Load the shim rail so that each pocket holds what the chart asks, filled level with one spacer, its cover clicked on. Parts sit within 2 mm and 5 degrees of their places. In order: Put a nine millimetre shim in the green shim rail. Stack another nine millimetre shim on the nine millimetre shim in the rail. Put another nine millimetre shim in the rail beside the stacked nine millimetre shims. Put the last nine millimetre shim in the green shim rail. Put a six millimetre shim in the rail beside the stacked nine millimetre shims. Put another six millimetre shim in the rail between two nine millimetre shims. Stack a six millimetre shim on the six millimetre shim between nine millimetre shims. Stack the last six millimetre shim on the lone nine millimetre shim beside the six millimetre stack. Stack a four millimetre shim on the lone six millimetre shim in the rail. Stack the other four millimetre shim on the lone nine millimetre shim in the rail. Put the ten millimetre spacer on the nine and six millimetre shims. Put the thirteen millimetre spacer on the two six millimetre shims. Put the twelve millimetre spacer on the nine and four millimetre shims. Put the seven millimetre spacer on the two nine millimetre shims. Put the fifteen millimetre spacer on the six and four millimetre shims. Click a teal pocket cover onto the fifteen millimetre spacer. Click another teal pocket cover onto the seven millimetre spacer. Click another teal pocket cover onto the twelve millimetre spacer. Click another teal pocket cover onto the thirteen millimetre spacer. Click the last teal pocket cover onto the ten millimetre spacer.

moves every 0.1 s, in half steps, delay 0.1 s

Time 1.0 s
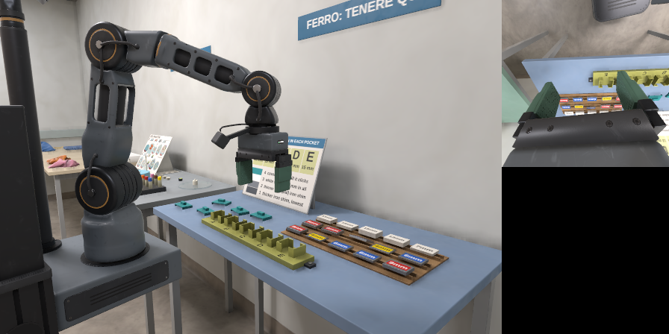C509 R504537420500600500428500570094e426463439

hold
B500500496
B501500488
B501500482
B501500486
B507500488
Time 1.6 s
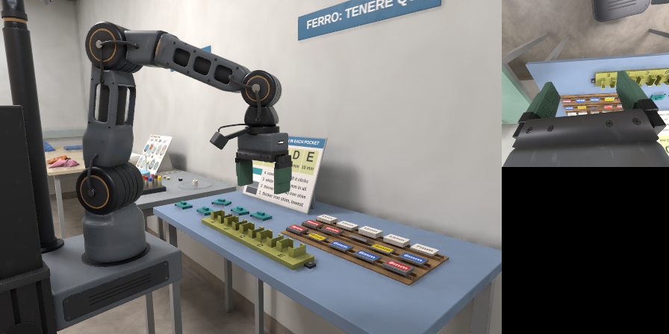C509 R504537416500600500431500573094e427463439

B520500481
B536499466
B548498455
R503500499 B553498450
R501500498 B550498453
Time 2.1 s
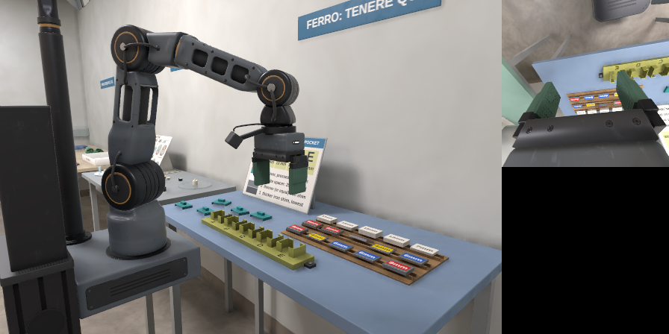C509 R516537416500600500441500581094e442463448

B542498460
B530499473
B514500489
hold
R496498499
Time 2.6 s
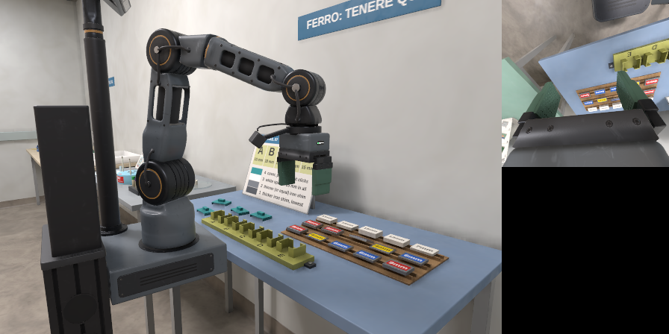C509 R524537415500600500448500585094e454463453

hold
hold
hold
hold
hold
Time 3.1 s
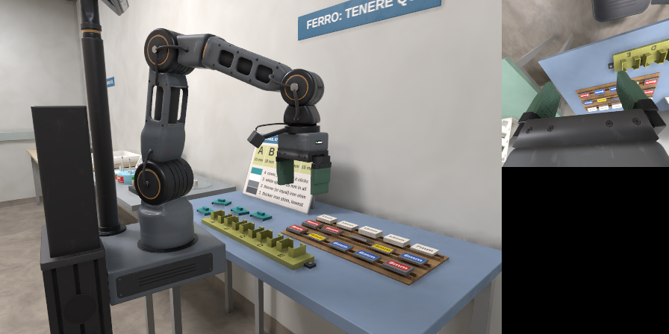C509 R524537415500600500448500585094e454463453

E500502
E498519
E496546
E494572
E493581
E494566
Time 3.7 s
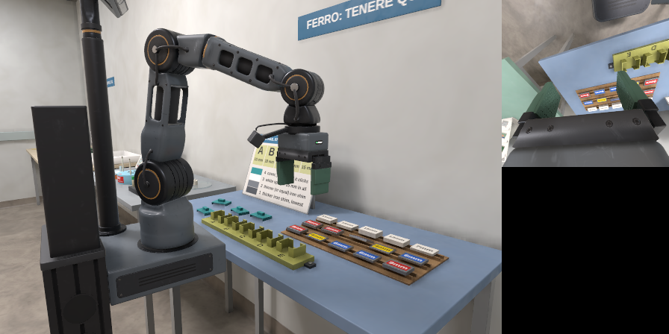C509 R524537415500600500448500585094e453463453

hold
hold
hold
hold
hold
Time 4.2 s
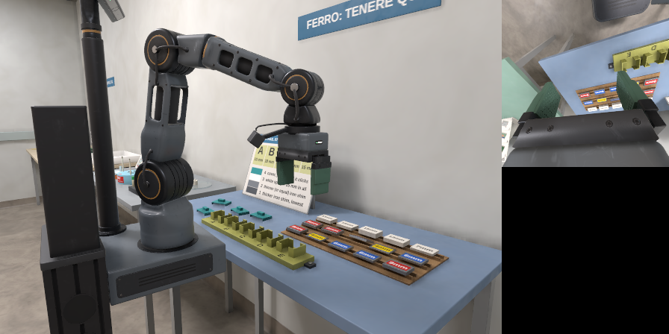C509 R524537415500600500448500585094e453463453

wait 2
R501508515498496500500
R503516531496492501460
R506528555491482502500
R508536572487472503500
R509538576485468503500
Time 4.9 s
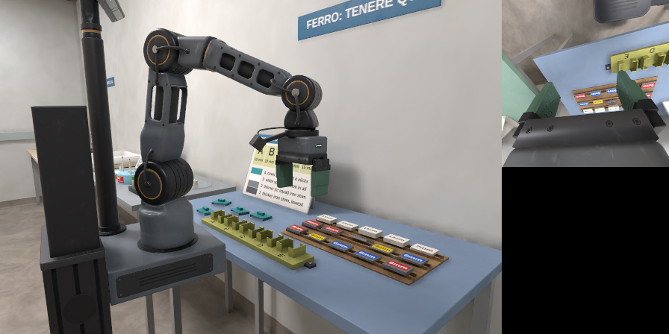C509 R525541423499600495440503580094e452462456

R511536570485466503500
R510532564485466503500
R509530559485466503500
R509528558485466503500
R510528554485466503500
